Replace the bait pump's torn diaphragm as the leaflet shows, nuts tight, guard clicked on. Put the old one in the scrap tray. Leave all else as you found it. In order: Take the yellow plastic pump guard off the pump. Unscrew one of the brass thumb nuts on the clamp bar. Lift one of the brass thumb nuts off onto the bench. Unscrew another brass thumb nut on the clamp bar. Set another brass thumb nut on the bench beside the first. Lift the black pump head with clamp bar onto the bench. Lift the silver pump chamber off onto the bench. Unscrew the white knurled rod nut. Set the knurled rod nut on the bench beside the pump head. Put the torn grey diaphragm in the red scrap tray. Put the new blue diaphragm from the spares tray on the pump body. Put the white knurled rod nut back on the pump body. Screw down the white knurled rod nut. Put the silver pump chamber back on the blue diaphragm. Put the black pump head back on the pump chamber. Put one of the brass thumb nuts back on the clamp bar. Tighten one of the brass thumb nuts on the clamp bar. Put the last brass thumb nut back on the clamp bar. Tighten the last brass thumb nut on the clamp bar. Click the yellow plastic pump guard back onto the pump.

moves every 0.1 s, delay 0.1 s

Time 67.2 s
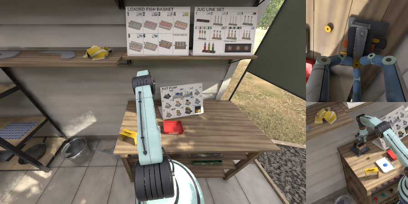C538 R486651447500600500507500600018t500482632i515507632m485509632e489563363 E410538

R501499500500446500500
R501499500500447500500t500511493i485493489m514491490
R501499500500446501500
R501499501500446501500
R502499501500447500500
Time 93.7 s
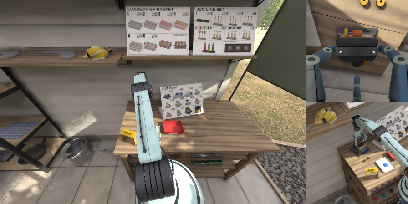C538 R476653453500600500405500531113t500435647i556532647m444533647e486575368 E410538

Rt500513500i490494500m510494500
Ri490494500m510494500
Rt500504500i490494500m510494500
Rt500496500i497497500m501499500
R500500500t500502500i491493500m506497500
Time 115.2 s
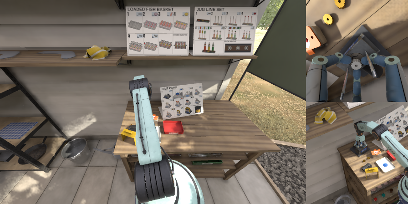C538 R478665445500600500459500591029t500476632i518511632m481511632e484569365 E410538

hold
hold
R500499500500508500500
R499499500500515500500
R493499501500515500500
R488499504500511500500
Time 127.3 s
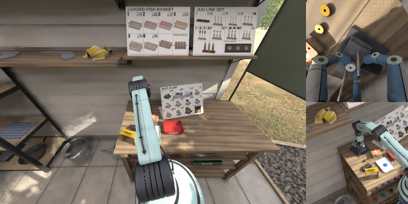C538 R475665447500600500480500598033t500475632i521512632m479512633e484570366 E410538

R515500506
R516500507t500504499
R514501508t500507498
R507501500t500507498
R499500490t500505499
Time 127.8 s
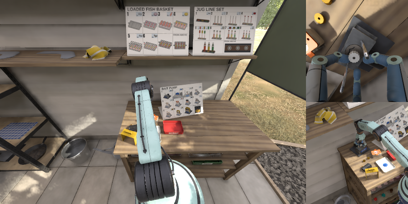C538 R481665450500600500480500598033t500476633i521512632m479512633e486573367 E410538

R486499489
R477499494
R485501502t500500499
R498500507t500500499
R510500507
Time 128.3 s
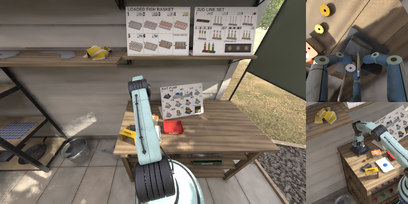C538 R475665447500600500480500598032t500477633i521512632m479512633e483570366 E410538

R516500507
R518501508
R515500508t500506498
R508500500t500508497
R500500491
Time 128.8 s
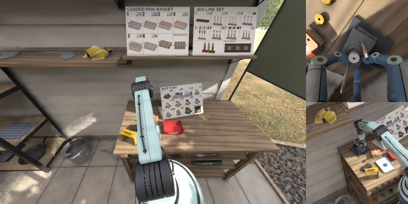C538 R480665449500600500480500598033t500475633i521512632m479512633e486573367 E410538

R486500490
R477500494
R484500502t500501499
R497500507
R510501507
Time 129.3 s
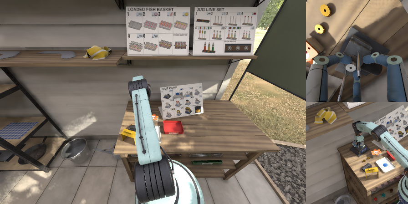C538 R475664447500600500480500598032t500477632i521512632m479512633e483570366 E410538

R516500507t500502499
R517500509t500504499
R513501508
R506501499t500507498
R500500490
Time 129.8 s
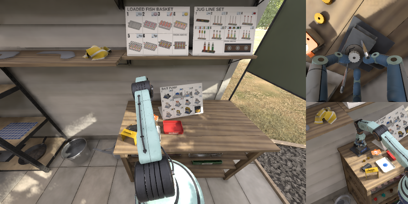C538 R481665449499600500480500598032t500476632i521512632m479512633e486573367 E410538

R493499487
R489500490t500501500
R492501495t500498501
Rt500497501
Rt500497501
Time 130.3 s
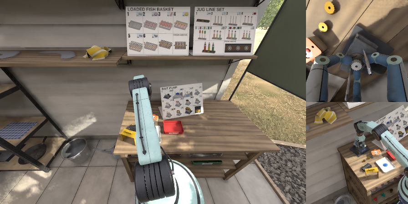C538 R478665445500600500480500598031t500478632i521512632m479512633e485568365 E410538

hold
R500499500
R500498500500502500500
R500497500500503500500t500505500i496498500m504497500
R500498500500503500500
Rt500505500i496498500m504497500
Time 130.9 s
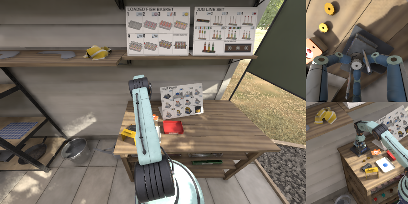C538 R478664445500600500482500598031t500477633i521512632m479512633e484568365 E410538

Rt500504500i496498500m505498500
Ri496498500m505498500
Rt500498500i496498500m501500500
R500500500i498499500
Rt500502498i497498498m504497497
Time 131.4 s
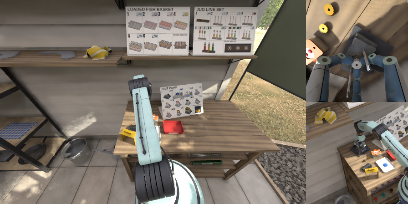C538 R478664445500600500483500599021t500481633i515509633m484509634e484567365 E410538

Rt500506497i494497496m508495495
Rt500507497i493496495m509495495
R500500500500498500500t500504498i494497496m507496496
R500499500500493500500
R500498500500488500500
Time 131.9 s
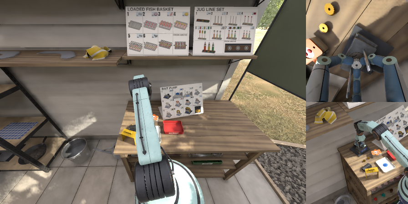C538 R478664445500600500481500598018t500482632i514508632m484509633e484567365 E410538

R500498500500486500500m507497496
R500497500500488500500i495496496m508497495
R500497500500493500500t500505497i494495495m510497494
Rt500506497i494494495m511497494
Rt500504498i495497497m507497496
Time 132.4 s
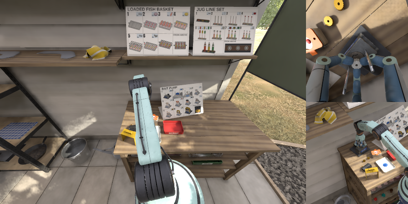C538 R478663445500600500463500593018t500482632i514508632m485509632e484567364 E410538

hold
R500499500
R500491500
R500481500
R500473500
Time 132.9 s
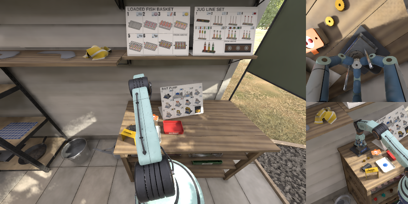C538 R478660445500600500463500593018t500482632i515508632m485509632e485567364 E410538

R500470499
R500471499
R499472498
R495483493500503500500
R488493487500506500500
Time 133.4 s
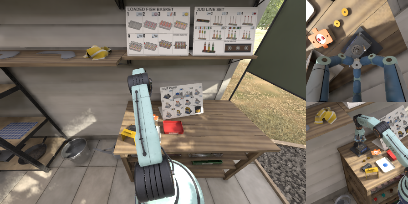C538 R477645444500600500464500593018t500482632i515508632m485509632e485560361 E410538

R479501477500510500500
R472505469500514500500
R469510465499516500500
R469516466499516500500t500505497i494497497m507496496
R472524469500515500500i493496496m508496495
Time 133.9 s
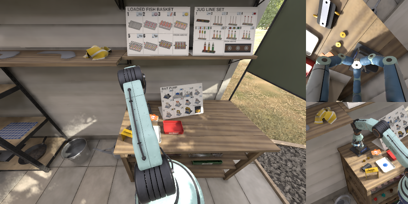C538 R464648430500600500486500599018t500482632i515508632m485509632e478550352 E410538

R474531471500515500500t500506496i492496495m509495494
R476537473499516500500
R478538476499516500500
R479539478500516500500
R481536480500515500500
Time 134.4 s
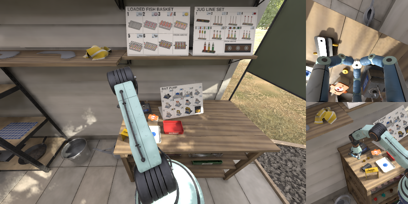C538 R451666415500600500516500599018t500483632i515508632m485509632e469549348 E410538

R488533486500510500500
R494529493
R498522498500501501500t500505498i493497497m508496496
R500513500t500503499i496498498m505498498
R500506500t500501499i498499499m502499499
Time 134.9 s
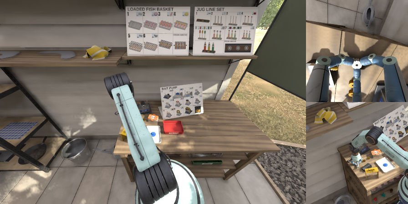C538 R446681410500600500528500596018t500483632i515508632m485509632e463556350 E410538

Rt500499500i501500500m499500500
Rt500497500i502501500m497501500
Rt500496500i503502500m496502500
Rm497502500
hold
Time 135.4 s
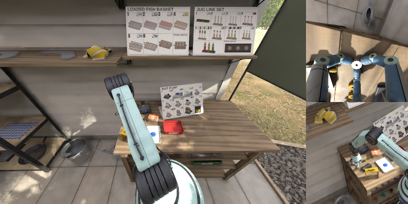C538 R446682410500600500528500596024t500479632i517509632m483510632e463557351 E410538

Ri502501500m498501501
Rt500499500i502501500m498501501
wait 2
R500491500t500500501i501501501
R501480501t500503499i497498499m503498499
R505473505500498500500t500506498i493496497m507496496
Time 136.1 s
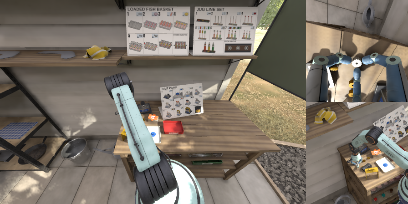C538 R446679410500600500528500596028t500478632i519511632m481511632e464556350 E410538

R509470509500495500500t500507497i491495495m509494495
R514465516500492500500t500500501i500500501m500500501
R519462521500490500500m496502503
R521462522500489500500
R521461523500488500500
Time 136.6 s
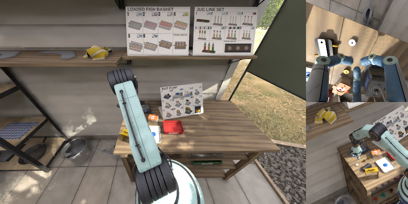C538 R453661418499600500515500599020t500481632i516509631m484509631e469549348 E410538

R520465523500489499500i501501501
R520472523500490499500
R524482527500490500500
R529491532500489500500
R531497534500489500500
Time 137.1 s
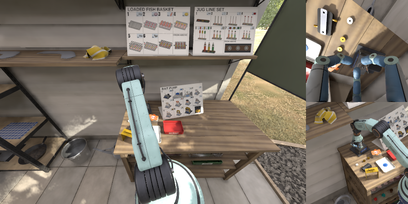C538 R465646432500600500494500600023t500480632i517510632m483510632e477548351 E410538

R529500532500490500500
R522502525500492500500
R515503517501495500500
R507502508
R502501502
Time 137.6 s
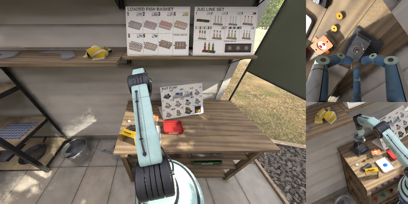C538 R478646445499600500480500598023t500480632i517510632m483510632e485560361 E410538

hold
hold
R500509501
R500518501499499499500
R500527501
R500531500500500500500
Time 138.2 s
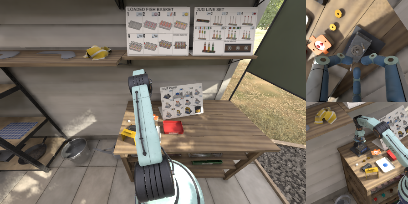C538 R478652445500600500479500598023t500480632i517510632m483510632e485564363 E410538

R500529500
R500522500
R500516500
R501513500
R501507500
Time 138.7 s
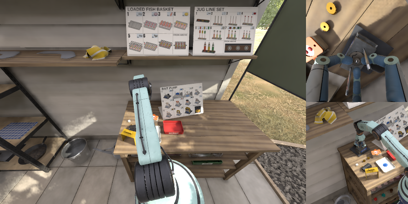C538 R478664445500600500479500598023t500480632i517510632m483510632e485568365 E410538

R500502500
hold
Rt500505500i496497500m504498500
hold
Rt500505500i496497500
Rt500504500i496498500m504498500
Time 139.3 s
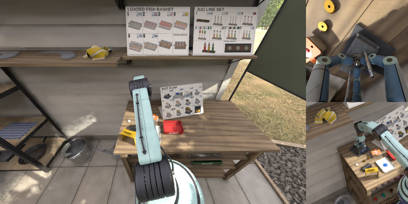C538 R478666445500600500479500598017t500484632i514508633m485509632e485569365 E410538

Rt500504500i496498500m504498500
Rt500498500i500500499
Rt500500499i498499498m501499499
Rt500502498i495497496m503498497
Ri496498498m502499498
hold
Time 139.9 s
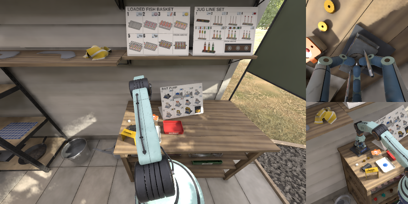C538 R478666445500600500479500598011t500486632i512507632m488507632e485569365 E410538

hold
R500494500
R500487500
R500481500
R500478500
R500472500
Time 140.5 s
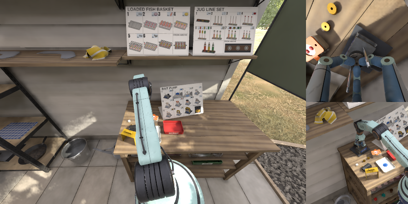C538 R478661445500600500479500598011t500486632i512507632m488507632e485566364 E410538

R501469499
R501469499
R502472498
R510479491500499500500
R519486483
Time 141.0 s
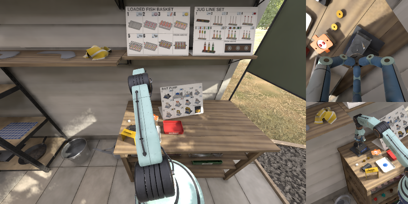C538 R478645445500600500480500598011t500486632i512507632m488507632e485560361 E410538

R529490475500499500500
R537492469499498500500
R541495465499497500500i497497498m503498498
R541498464500497500500
R540503465t500503499
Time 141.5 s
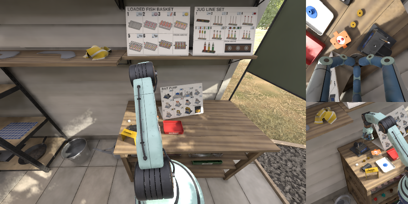C538 R495640431500600500476500597011t500486632i512507632m488507632e492543350 E410538

R540507466499498499500
R539513467499497499500
R539520467499497500500t500503498
R537525468499498500500
R536528470500498499500
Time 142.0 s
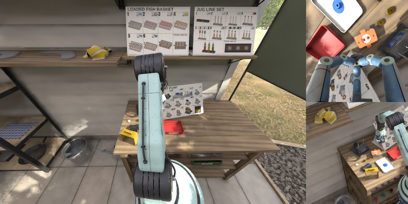C538 R517645412499600500471500596011t500486632i512506632m488507632e500534341 E410538

R535528471500497499500
R534528470
R534528471500498500500
R531525474500498500500
R524519479500498499500
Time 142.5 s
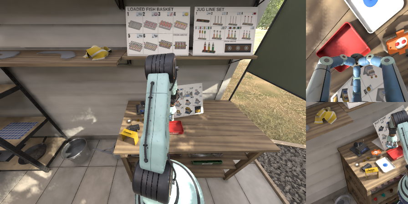C538 R536660396499600500467499595011t500486632i512506632m488507632e510534341 E410538

R515512486
R507506494
R502502498
hold
hold
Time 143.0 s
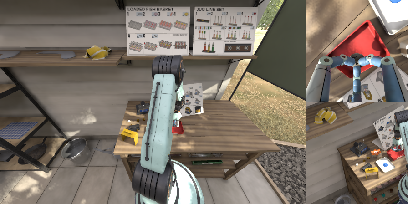C538 R543666389500600500466500594011t500486632i512506632m488507632e515536342 E410538

R500510501
R499520501
R499525501
R500524501
R500519500
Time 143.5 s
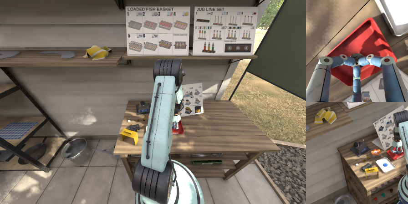C538 R543675390500600500466500594011t500486632i512506632m488507632e516540346 E410538

R500513500t500502498i497498498
R500506500t500501499i499499499m501499499
Rt500499500i501500500m499501500
Rt500497500i503502500m497502500
Rt500495500i505503500m495503500
